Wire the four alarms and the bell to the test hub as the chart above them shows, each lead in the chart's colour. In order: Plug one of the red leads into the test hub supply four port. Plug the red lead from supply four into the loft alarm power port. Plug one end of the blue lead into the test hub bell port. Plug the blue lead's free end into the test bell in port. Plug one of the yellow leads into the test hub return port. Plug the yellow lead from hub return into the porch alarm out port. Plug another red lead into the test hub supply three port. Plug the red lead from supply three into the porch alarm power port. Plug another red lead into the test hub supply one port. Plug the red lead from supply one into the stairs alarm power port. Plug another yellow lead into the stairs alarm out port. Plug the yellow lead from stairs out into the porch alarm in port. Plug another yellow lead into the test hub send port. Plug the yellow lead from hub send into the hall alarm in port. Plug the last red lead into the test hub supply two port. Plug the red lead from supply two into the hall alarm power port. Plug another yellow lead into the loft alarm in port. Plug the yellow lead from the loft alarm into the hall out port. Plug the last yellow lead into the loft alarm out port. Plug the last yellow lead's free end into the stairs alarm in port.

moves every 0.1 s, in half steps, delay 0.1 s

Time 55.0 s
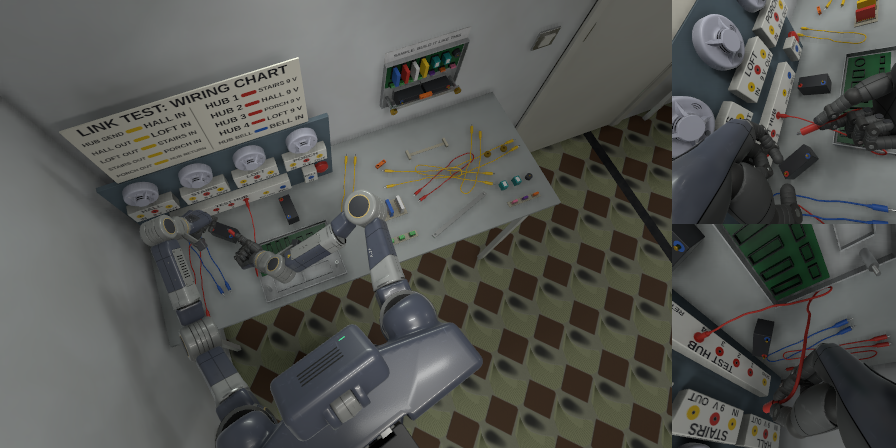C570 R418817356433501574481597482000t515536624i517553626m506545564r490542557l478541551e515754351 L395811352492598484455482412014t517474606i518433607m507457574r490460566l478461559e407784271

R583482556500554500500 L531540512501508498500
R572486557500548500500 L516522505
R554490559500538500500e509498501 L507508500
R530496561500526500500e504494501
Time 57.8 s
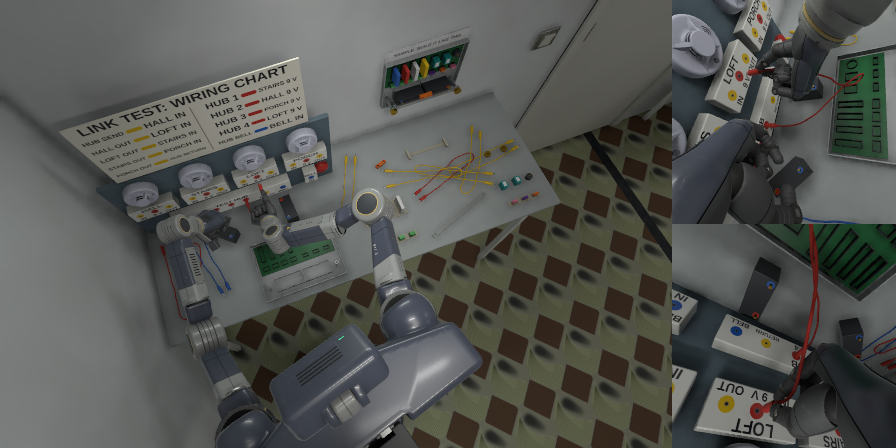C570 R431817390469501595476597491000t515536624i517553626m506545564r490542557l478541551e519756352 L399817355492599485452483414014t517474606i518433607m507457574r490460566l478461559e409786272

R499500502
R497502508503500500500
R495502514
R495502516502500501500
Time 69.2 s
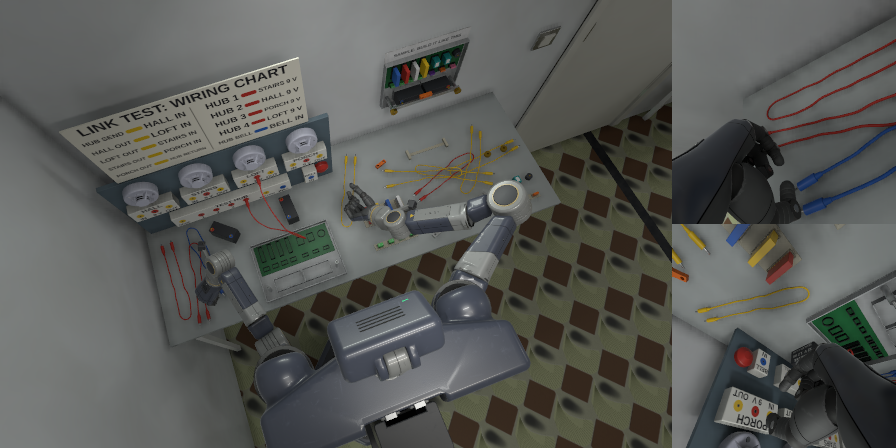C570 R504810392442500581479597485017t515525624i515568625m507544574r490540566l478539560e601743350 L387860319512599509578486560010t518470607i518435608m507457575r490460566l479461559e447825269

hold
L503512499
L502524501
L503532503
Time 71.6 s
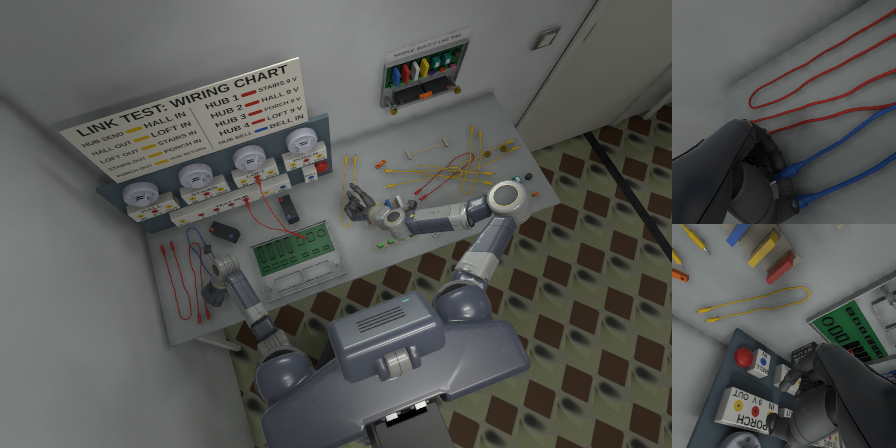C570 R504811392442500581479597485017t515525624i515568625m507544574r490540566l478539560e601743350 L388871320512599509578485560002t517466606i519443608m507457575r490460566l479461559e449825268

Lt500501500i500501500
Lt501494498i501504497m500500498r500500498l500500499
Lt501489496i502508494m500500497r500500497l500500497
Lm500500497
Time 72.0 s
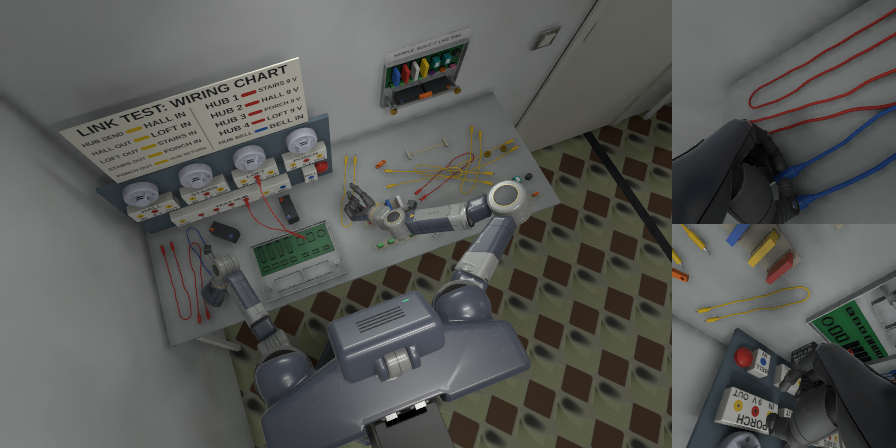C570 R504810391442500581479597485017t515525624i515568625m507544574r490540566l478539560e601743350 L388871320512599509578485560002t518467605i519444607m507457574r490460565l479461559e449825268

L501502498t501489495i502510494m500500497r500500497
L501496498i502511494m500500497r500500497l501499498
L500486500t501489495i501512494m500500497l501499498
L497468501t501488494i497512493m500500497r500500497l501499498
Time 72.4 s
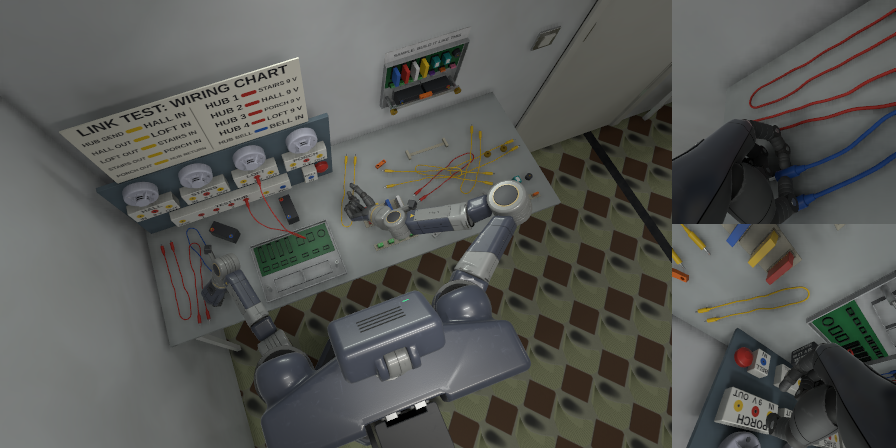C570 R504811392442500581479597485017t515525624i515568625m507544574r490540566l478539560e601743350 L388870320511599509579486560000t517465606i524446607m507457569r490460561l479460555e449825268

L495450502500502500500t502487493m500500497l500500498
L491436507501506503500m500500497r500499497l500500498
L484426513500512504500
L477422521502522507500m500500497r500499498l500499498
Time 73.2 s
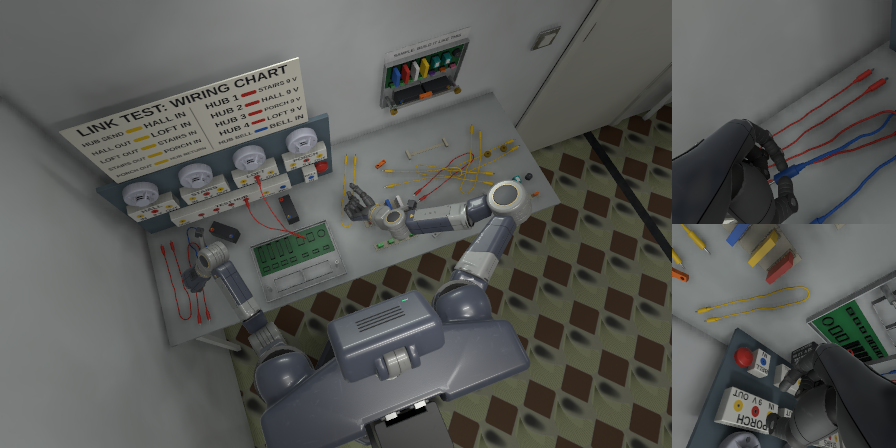C570 R504810392442500581479597485017t515525624i515568625m507544574r490540566l478539560e602743350 L378840329504599509594493534000t518465606i519445608m507456563r490458557l478459551e441821273

L464422527505538515500
L467420524505540515500
L469416520505542515500
L470408512506546517500
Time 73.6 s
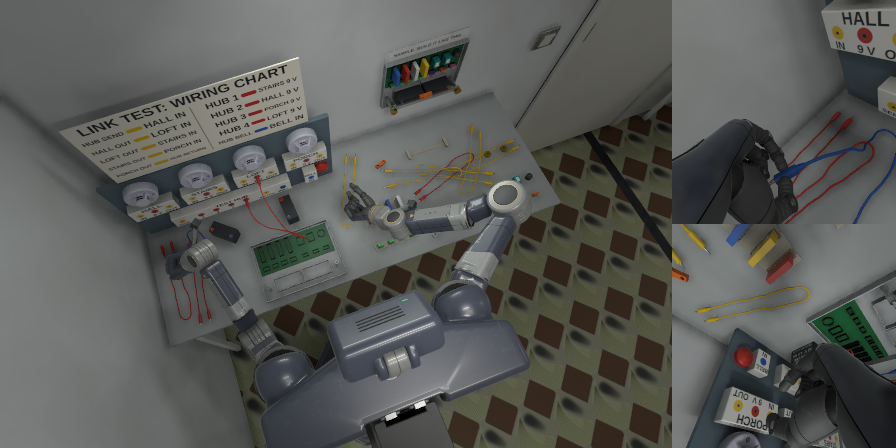C570 R504811392442500581479597485017t515525624i515568625m507544574r490540566l478539560e602743350 L371825334498599512600502508000t518465606i519445608m507456563r490458556l478458551e436818274

L473402504507552520500
L475396499507556520500
L474394494507558522500e452472490
L474396494507558522500e447466488
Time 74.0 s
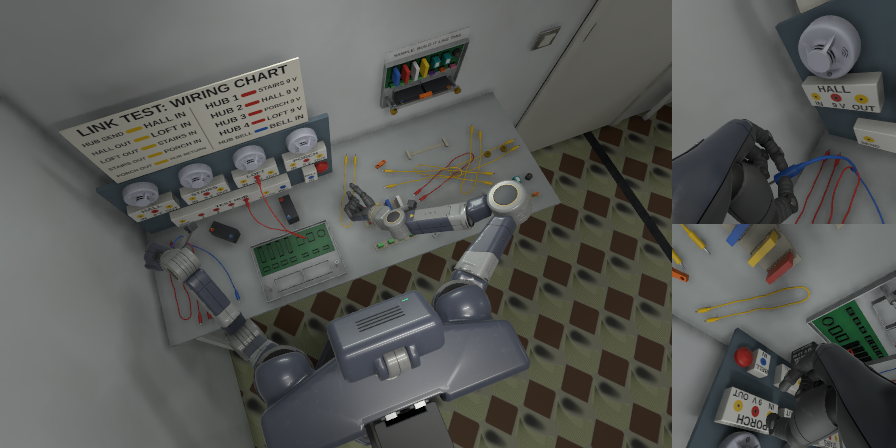C570 R504810391442500581479597485017t515525624i515568625m507544574r490540566l478539560e602743350 L364800336488597521591519463000t518465606i519445608m507456563r490458556l478458551e426812273

L474396496507558522500
L474396496507558520500
L474396496507558520500
L475396497507556520500
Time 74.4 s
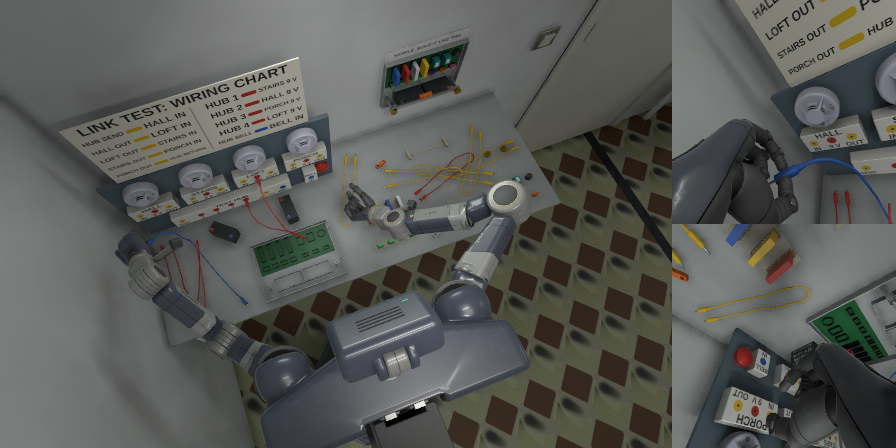C570 R504810391442500581479597485017t515525624i515568625m507544574r490540566l478539560e602743350 L357777336484594531562534430000t518465606i519445608m507456563r490458556l478458551e413801272

L478400496505552519500
L484412496505540515500
L491426496505526510500
L496438499502512505500
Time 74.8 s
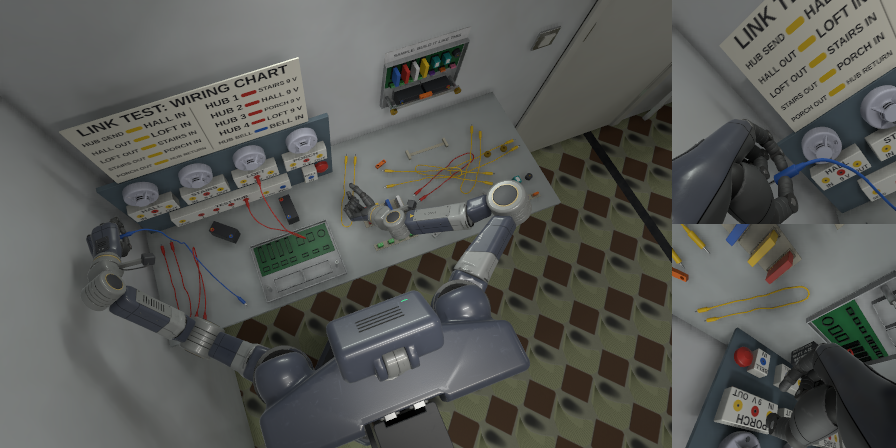C570 R504810391442500581480597485017t515525624i515568625m507544574r490540566l478539560e602743350 L353757336485591539534542416000t518465606i519445608m507456563r490458556l478458551e404786272

L501446498
L504448500
L503448499
L503448497
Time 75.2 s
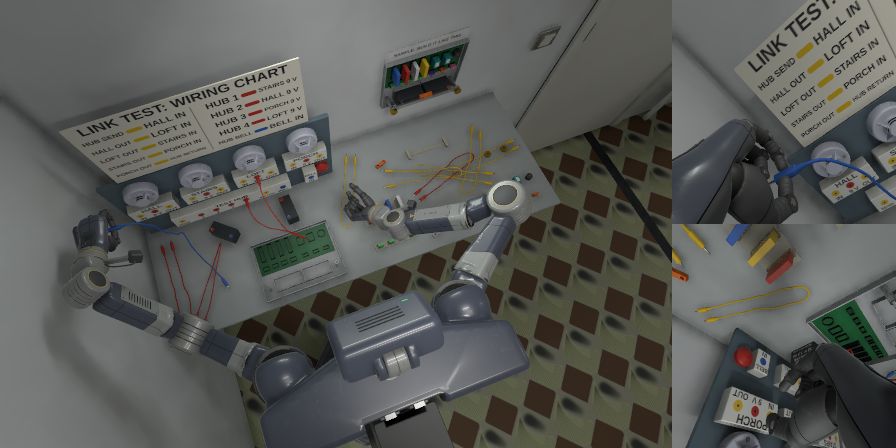C570 R504810391442500581480597485017t515525624i515568625m507544574r490540566l478539560e602743350 L353746336485591540532542415000t518465606i519445608m507456563r490458556l478458551e400776274

L503450497
L503450497
L503450499
L503450499
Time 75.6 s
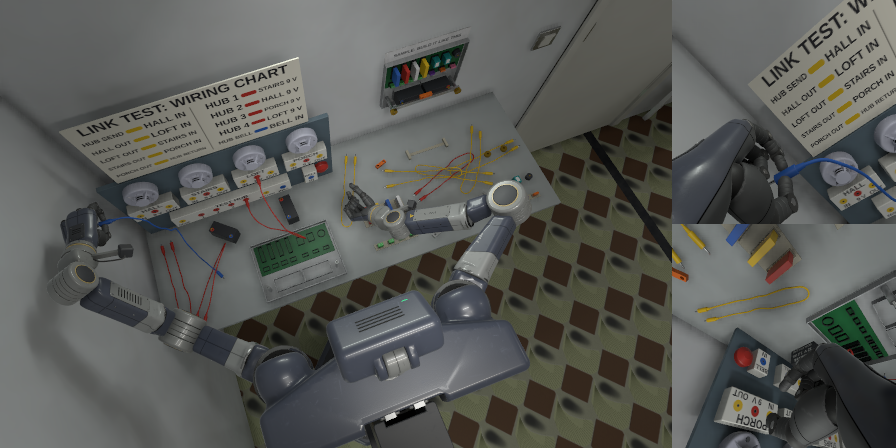C570 R504810391442500581480597485017t515525624i515568625m507544574r490540566l478539560e602743350 L353736336485591540533542415000t518465606i519445608m507456563r490458556l478458551e399769274

L503456497
L503468497
L503480497
L503488499
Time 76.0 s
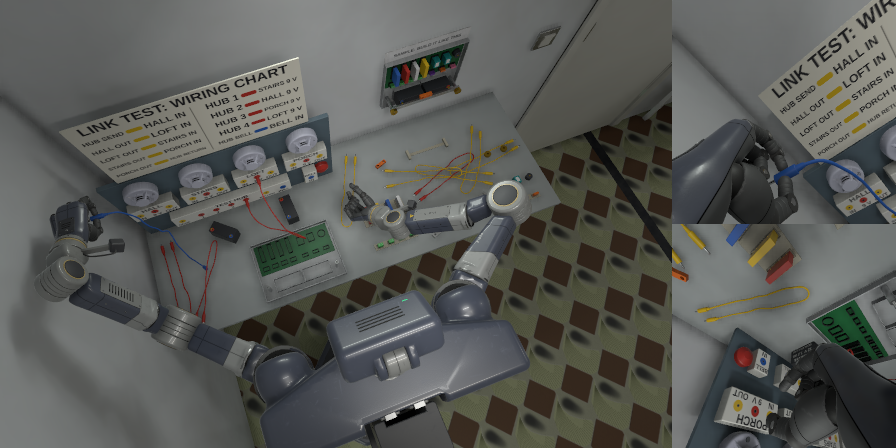C570 R504810391442500581480597485017t515525624i515568625m507544574r490540566l478539560e602743350 L353728335485591540533542415000t518465606i519445608m507456563r490458556l478458551e398760275

Lt503488494m500499500r500499499
hold
hold
hold
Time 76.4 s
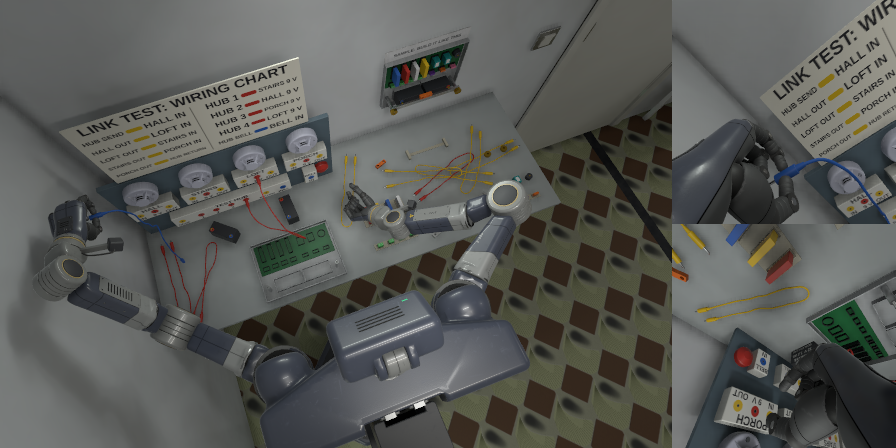C570 R504810391442500581480597485017t515525624i515568625m507544574r490540566l478539560e602743350 L353727336485591540533542416001t518465606i519445608m507455563r490457556l478458551e398759275

hold
hold
L505498498
hold
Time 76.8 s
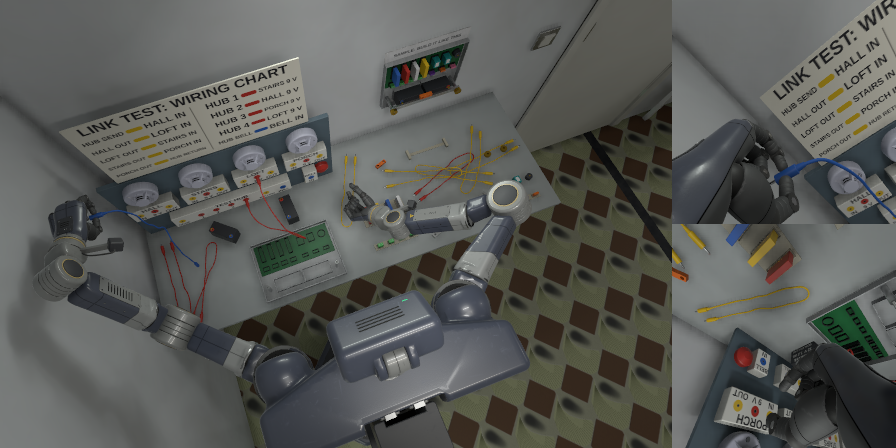C570 R504810391442500581480597485017t515525624i515568625m507544574r490540566l478539560e602743350 L353727336485591540533542416001t519465606i519445608m507455563r490457555l478458551e398760275

hold
hold
hold
hold
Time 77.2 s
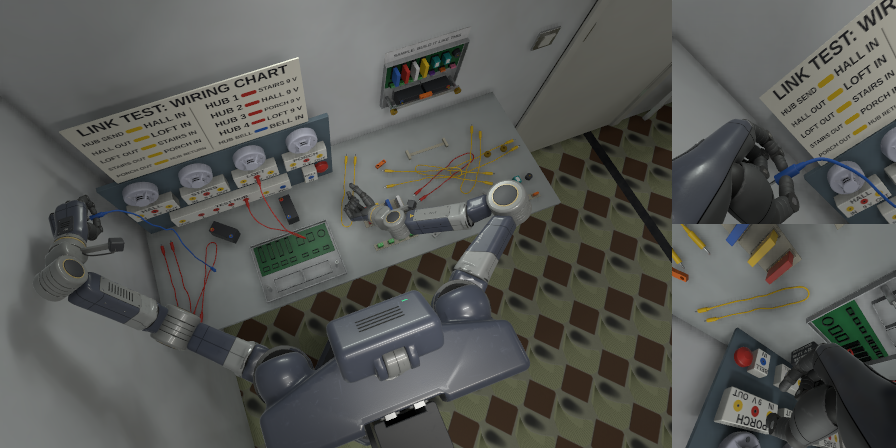C570 R504810391442500581480597485017t515525624i515568625m507544574r490540566l478539560e602743350 L353727336485591540533542416000t519465606i519445608m507455563r490457555l478458551e398760275

hold
hold
hold
hold
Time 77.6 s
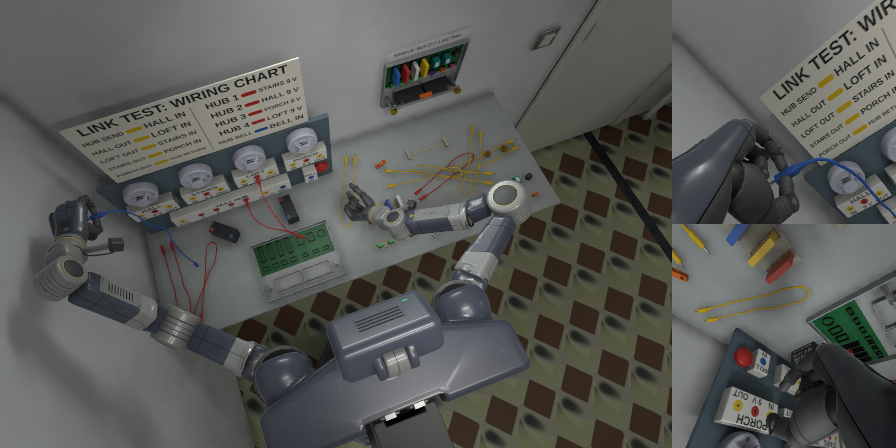C570 R504810391442500581480597485017t515525624i515568625m507544574r490540566l478539560e602743350 L353727336485591540533542416000t519465606i519445608m507455563r490457555l478458551e398760275

hold
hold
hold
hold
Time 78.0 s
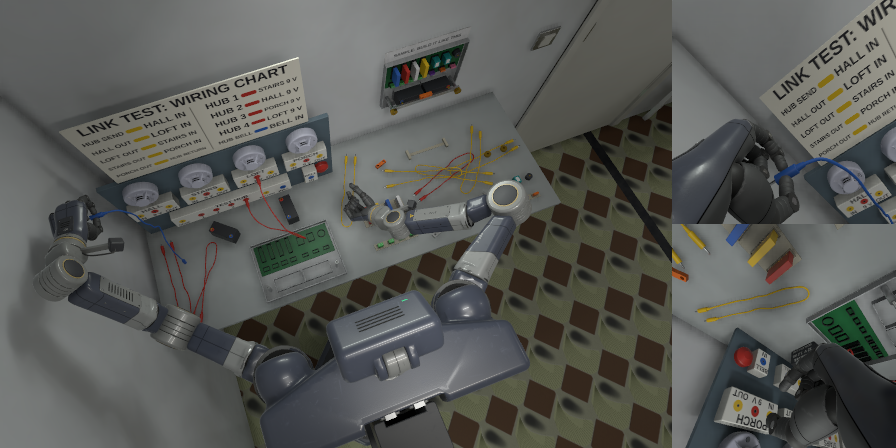C570 R504810391442500581480597485017t515525624i515568625m507544574r490540566l478539560e602743350 L353727336485591540533542416000t519465606i519445608m507455563r490457555l478458551e398760275

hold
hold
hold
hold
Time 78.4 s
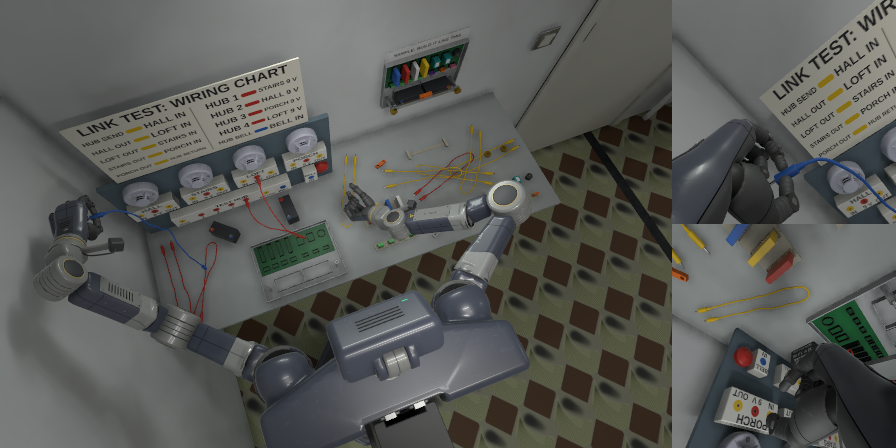C570 R504810391442500581480597485017t515525624i515568625m507544574r490540566l478539560e602743350 L353727336485591540533542416001t519465606i519445608m507455563r490457555l478458551e398760275

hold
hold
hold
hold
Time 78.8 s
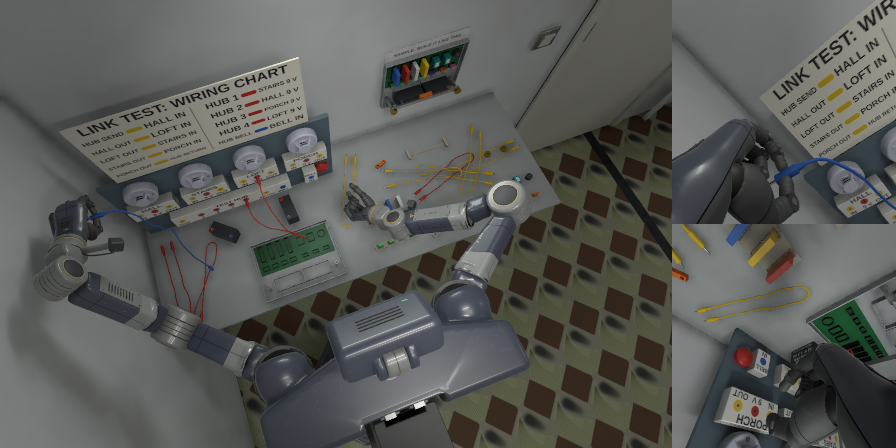C570 R504810391442500581480597485017t515525624i515568625m507544574r490540566l478539560e602743350 L353727336485591540533542416001t519465606i519445608m507455563r490457555l478458551e398760275

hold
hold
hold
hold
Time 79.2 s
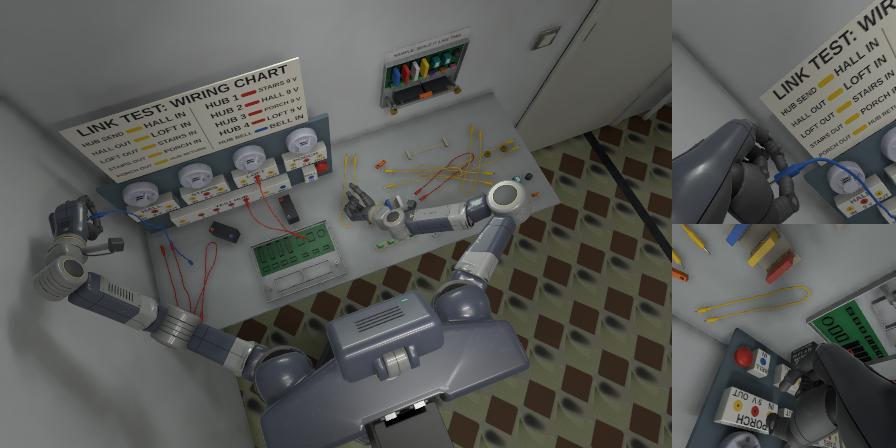C570 R504810391442500581480597485017t515525624i515568625m507544574r490540566l478539560e602743350 L353727336485591540533542416001t519465606i519445608m507455563r490457555l478458551e398760275

Lt501487493
hold
hold
hold
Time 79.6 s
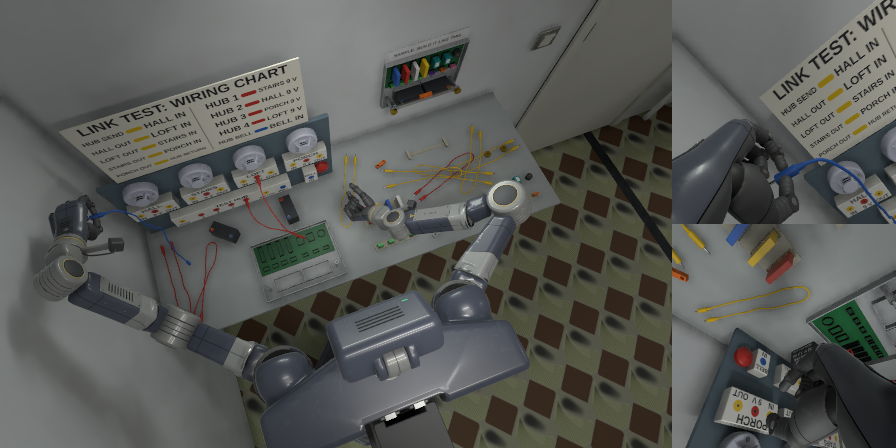C570 R504810391442500581480597485017t515525624i515568625m507544574r490540566l478539560e602743350 L353727336485591540533542416001t519465606i519445608m507455563r490457555l478458551e398760275

hold
hold
hold
hold
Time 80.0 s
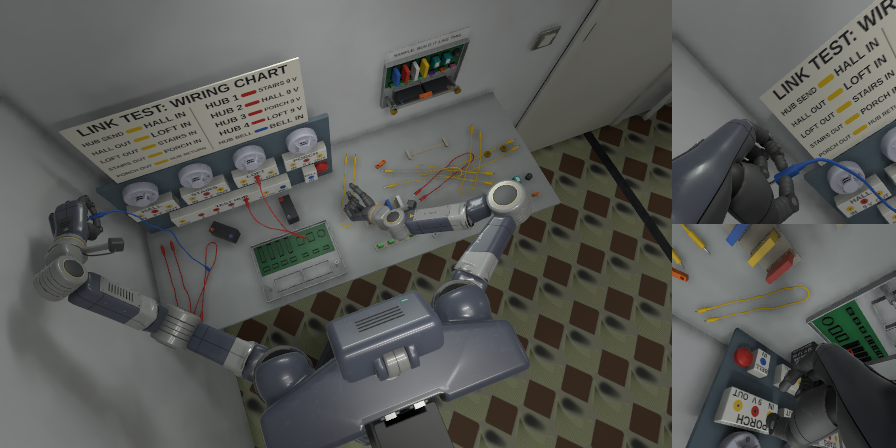C570 R504810391442500581480597485017t515525624i515568625m507544574r490540566l478539560e602743350 L353727336485591540533542416001t519465606i519445608m507455563r490457555l478458551e398760275

hold
hold
hold
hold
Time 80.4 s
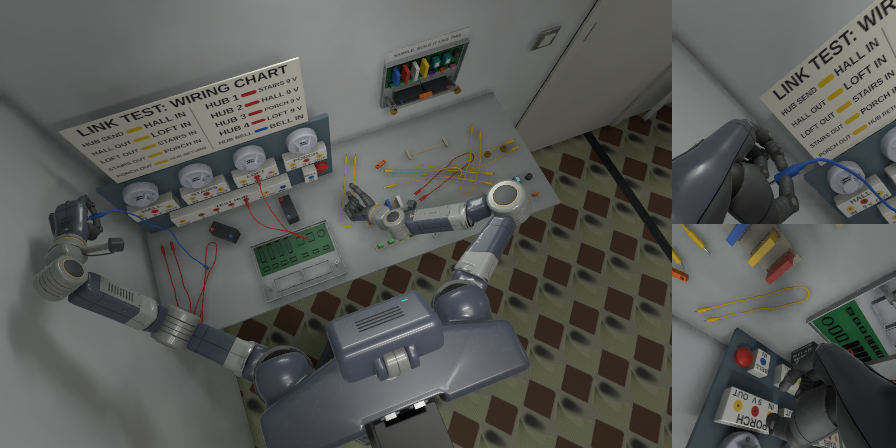C570 R504810391442500581480597485017t515525624i515568625m507544574r490540566l478539560e602743350 L353727336485591540533542416001t519465606i519445608m507455563r490457555l478458551e398760275

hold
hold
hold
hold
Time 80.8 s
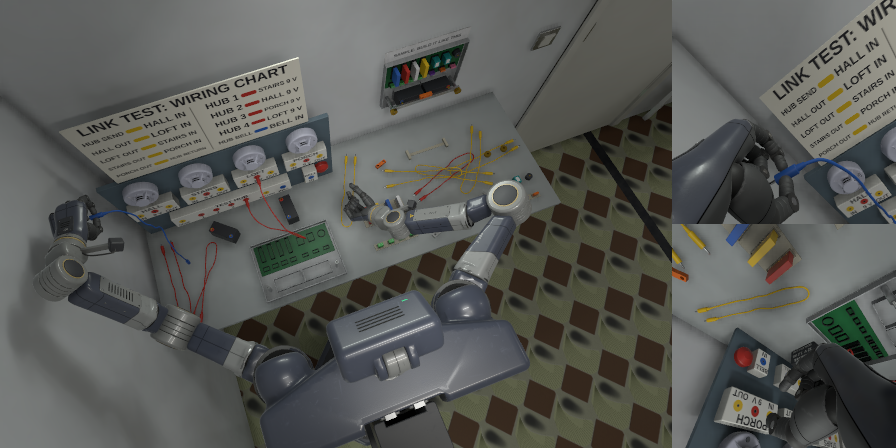C570 R504810391442500581480597485017t515525624i515568625m507544574r490540566l478539560e602743350 L353727336485591540533542416001t519465606i519445608m507455563r490457555l478458551e398760275

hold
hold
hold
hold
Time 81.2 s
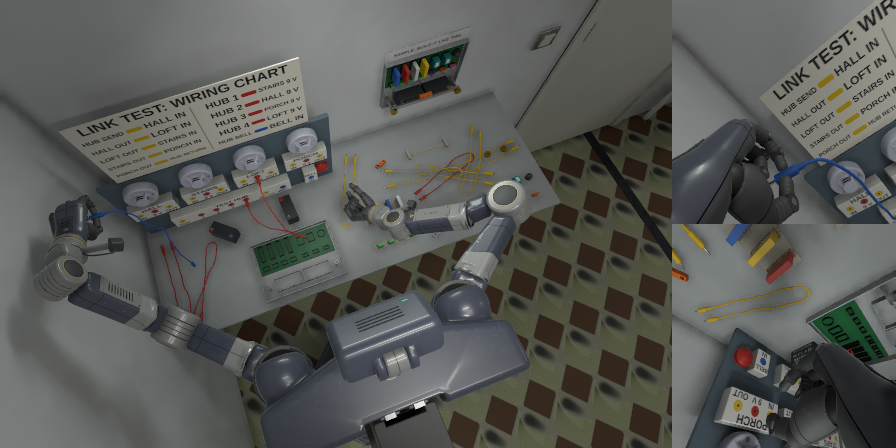C570 R504810391442500581480597485017t515525624i515568625m507544574r490540566l478539560e602743350 L353727336485591540533542416001t519465606i519445608m507455563r490457555l478458551e398760275

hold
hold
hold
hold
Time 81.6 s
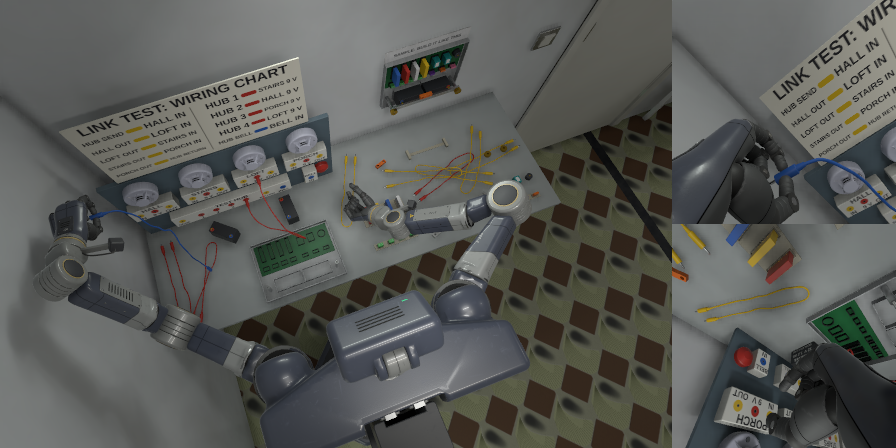C570 R504810391442500581480597485017t515525624i515568625m507544574r490540566l478539560e602743350 L353727336485591540533542416001t519465606i519445608m507455563r490457555l478458551e398760275

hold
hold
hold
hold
